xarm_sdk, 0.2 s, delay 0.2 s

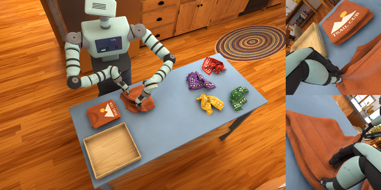R 333 55 880, 6 4 -100, 84 54 7, 31, tips 13 19 104, 18 62 105, 4 63 105. L 505 121 932, -3 9 -100, -35 93 9, 0, tips 12 -35 105, 19 -42 106, 4 -38 104. Base. Camera 1192 -81 2098, -54 18 -82, 27 96 3
right.set_servo_cartesian([332.8, 55.3, 879.9, 175.8, -0.1, 122.7])
right.set_gripper_position(326)
right.move_thumb(13.0, 19.0, 103.9)
right.move_index(17.7, 62.4, 105.0)
right.move_middle(3.7, 62.6, 104.8)
left.set_servo_cartesian([504.6, 121.2, 932.3, 174.7, 0.1, -159.5])
left.set_gripper_position(0)
left.move_thumb(12.1, -35.1, 105.3)
left.move_index(19.2, -42.1, 105.6)
left.move_middle(3.6, -37.9, 104.2)
base.move(0.0, 0.0, 0.0)

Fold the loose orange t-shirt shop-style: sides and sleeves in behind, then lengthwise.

right.set_servo_cartesian([329.8, 53.1, 880.2, 175.7, -0.1, 122.8])
right.set_gripper_position(225)
right.move_thumb(12.5, 23.6, 104.3)
right.move_index(17.7, 57.9, 105.4)
right.move_middle(3.7, 57.1, 105.6)
left.set_servo_cartesian([504.6, 121.2, 932.4, 174.7, 0.1, -159.5])
left.set_gripper_position(4)
left.move_thumb(15.3, -57.8, 95.6)
left.move_index(15.7, -27.1, 98.7)
left.move_middle(4.5, -33.6, 102.1)
base.move(0.2, -0.1, 0.0)
